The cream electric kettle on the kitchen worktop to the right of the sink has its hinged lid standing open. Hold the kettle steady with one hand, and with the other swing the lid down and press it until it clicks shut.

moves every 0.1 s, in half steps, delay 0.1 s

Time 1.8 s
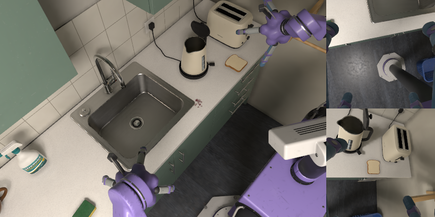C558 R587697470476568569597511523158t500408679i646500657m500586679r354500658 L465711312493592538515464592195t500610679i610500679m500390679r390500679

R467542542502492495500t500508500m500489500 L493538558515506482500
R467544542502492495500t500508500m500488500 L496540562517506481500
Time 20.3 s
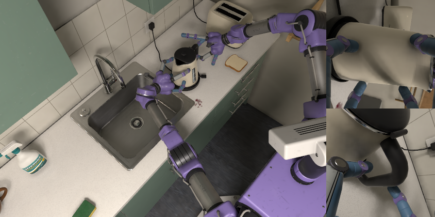C558 R528777519424562519518492598048t500466679i646500658m500534679r354500658 L500781482563528572460433562123t500584679i568500679m499441679r427498679

Rt500505500m500495500
Rt500505500m500495500
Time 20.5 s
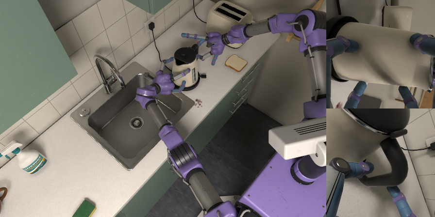C558 R528777519424562519518492598041t500470679i646500658m500531679r354500658 L500781482563528572460433562123t500584679i568500679m499441679r427498679

Rt500505500m500495500
Rt500505500m500495500
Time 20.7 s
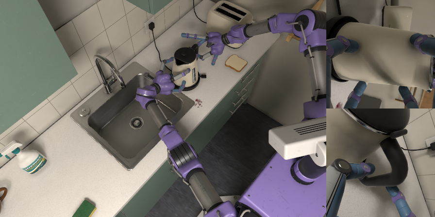C558 R528777519424562519518492598036t500472679i646500658m500528679r354500658 L500781482563528572460433562123t500584679i568500679m499441679r427498679

Rt500505500m500495500
Rt500505500m500495500
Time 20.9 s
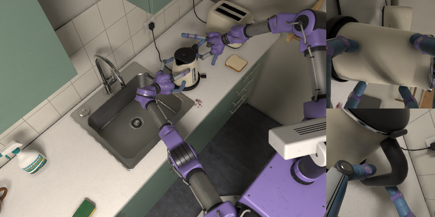C558 R528777519424562519518492598030t500476679i646500658m500525679r354500658 L500781482563528572460433562123t500584679i568500679m499441679r427498679

Rt500505500m500494500
Rt500505500m500500499
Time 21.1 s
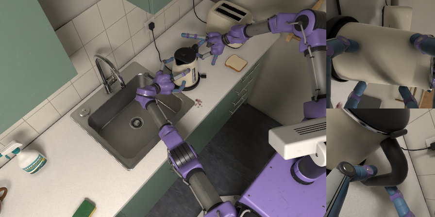C558 R528777519424562519518492598025t500479679i646500658m500524679r354500658 L500781482563528572460433562123t500584679i568500679m499441679r427498679

Rt500505500
Rt500505500
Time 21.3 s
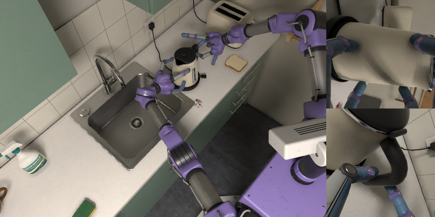C558 R528777519424562519518492598021t500482679i646500658m500523680r354500658 L500781482563528572460433562123t500584679i568500679m499441679r427498679

Rt500501499m500497499
Rt500507495i498500502m500485493r502500501
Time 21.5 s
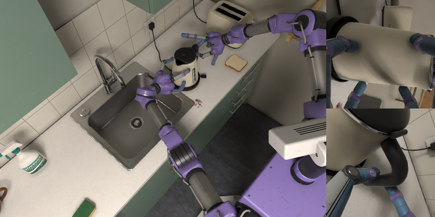C558 R528777519424562519518492598020t500485679i646500658m500524679r354500658 L501781482563528572460433562123t500584679i568500679m499441679r427498679

Rt500514491i494500505m500475487r505500505
Rt500519488i492500506m500470482r508500506
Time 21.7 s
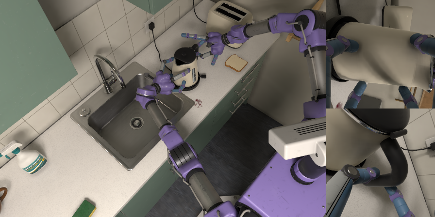C558 R528777519424562519518492598018t500485678i645500659m500522679r356500659 L501781482563528572460433562123t500584679i568500679m499441679r427498679

Ri492500506r508500506
Ri492500506r508500506
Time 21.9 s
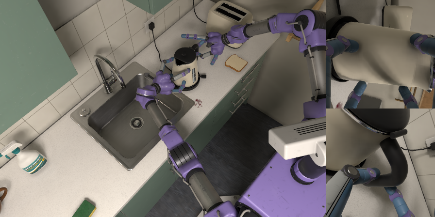C558 R528777519424562519518492598016t500485678i639500663m500521678r361500663 L501781482564528572460433562123t500584679i568500679m499441679r427498679

Ri492500506m500472483r508500506
Ri492500505r508500505
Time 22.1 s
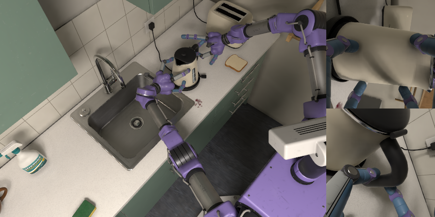C558 R528777519424562519518492598016t500485678i634500667m500521678r366500667 L501781482564528572460433562123t500584679i568500679m499441679r427498679

Ri492500505r508500505
Ri492500505r508500505 Lt500497500m500502499r502500500
